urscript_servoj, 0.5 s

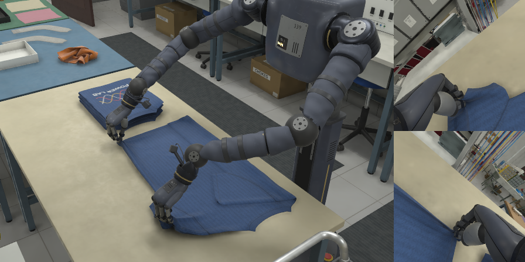R joints 38 49 -60 69 46 -32 28, 607 -389 833, 2 0 -100, 100 0 2, 0, tips 13 41 124, 21 52 126, 5 51 127, -12 47 121, -28 49 109. L joints 53 14 -73 53 25 -47 56, 682 96 842, 2 0 -100, -100 0 -2, 0, tips 15 -38 124, 22 -51 126, 2 -47 124, -13 -47 122, -28 -49 109. Torso joints 822. Base. Camera 1155 974 1783, -47 -70 -54, -83 56 0
servoj([0.6710, 0.8608, -1.0468, 1.2008, 0.8022, -0.5632, 0.4918]) # right
rq_move(255) # right
set_thumb([0.013, 0.041, 0.124]) # right
set_index([0.021, 0.052, 0.126]) # right
set_middle([0.005, 0.051, 0.127]) # right
set_ring([-0.012, 0.047, 0.121]) # right
set_little([-0.028, 0.049, 0.109]) # right
servoj([0.9237, 0.2366, -1.2795, 0.9282, 0.4317, -0.8272, 0.9733]) # left
rq_move(255) # left
set_thumb([0.015, -0.038, 0.124]) # left
set_index([0.022, -0.051, 0.126]) # left
set_middle([0.002, -0.047, 0.124]) # left
set_ring([-0.013, -0.047, 0.122]) # left
set_little([-0.028, -0.049, 0.109]) # left
set_torso([0.822])
set_base([0.000, 0.000, 0.0000])

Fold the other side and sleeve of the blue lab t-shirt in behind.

servoj([0.6039, 0.9530, -0.9940, 1.3768, 0.6890, -0.5835, 0.6232]) # right
set_thumb([0.021, 0.083, 0.099]) # right
set_index([0.019, 0.028, 0.114]) # right
set_middle([0.005, 0.036, 0.118]) # right
servoj([0.8899, 0.3907, -1.2558, 1.3079, 0.3417, -1.0087, 1.0838]) # left
set_thumb([0.021, -0.079, 0.101]) # left
set_index([0.018, -0.025, 0.113]) # left
set_middle([0.005, -0.039, 0.119]) # left
set_base([0.000, 0.000, -0.0001])
